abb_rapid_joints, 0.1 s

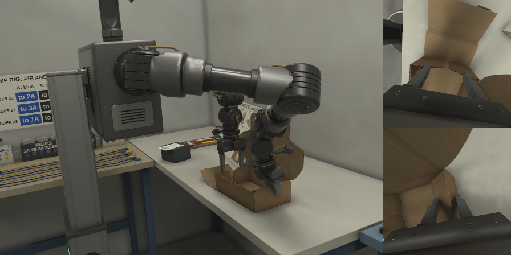R joints 81 37 -119 111 -35 -34 -30, 507 -190 67, 39 23 -89, 4 -97 -23, 40. L joints 86 4 -113 89 -67 -4 89, 482 44 85, 0 0 -100, 100 7 0, 78. Torso joints 879. Base. Camera -185 -1114 540, 39 90 -21, 91 -41 -7
T_ROB_R: MoveAbsJ [81.2,37.1,-119.2,111.3,-35.1,-33.9,-29.8], vmax, fine, tool0;
T_ROB_R: g_MoveTo 40.2;
T_ROB_L: MoveAbsJ [85.6,3.5,-112.9,88.7,-66.9,-3.6,89.2], vmax, fine, tool0;
T_ROB_L: g_MoveTo 78.5;
Set_torso [879.5];
Set_base [0.0,0.0,0.0];

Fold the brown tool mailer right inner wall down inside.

T_ROB_R: MoveAbsJ [81.1,29.6,-120.8,106.8,-44.6,-34.3,-23.1], vmax, fine, tool0;
T_ROB_R: g_MoveTo 35.5;
T_ROB_L: MoveAbsJ [84.4,3.4,-113.5,88.6,-66.0,-4.9,89.2], vmax, fine, tool0;
T_ROB_L: g_MoveTo 80.3;
Set_torso [878.1];
Set_base [0.1,0.0,0.0];
